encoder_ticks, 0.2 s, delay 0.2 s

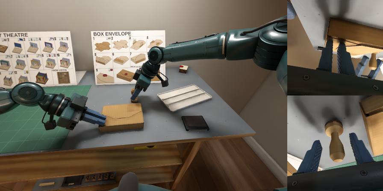R joints 113 20 -122 80 133 -48 -35, 550 -13 47, 11 46 -88, -97 23 0, 52. L joints 93 65 -99 118 126 -46 -53, 399 113 49, 3 -77 -64, 100 2 2, 10. Torso joints 252. Base. Head -6 38. Camera 114 -9 373, 78 -8 -62, -10 -99 0
3333,2271,661,2960,3560,1505,1652,52,3111,2785,921,3394,3479,1527,1448,10,252,0,0,2048,1980,2481

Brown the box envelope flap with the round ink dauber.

3308,2271,656,2964,3541,1529,1656,52,3109,2782,915,3393,3472,1526,1452,10,252,0,0,2048,1980,2480
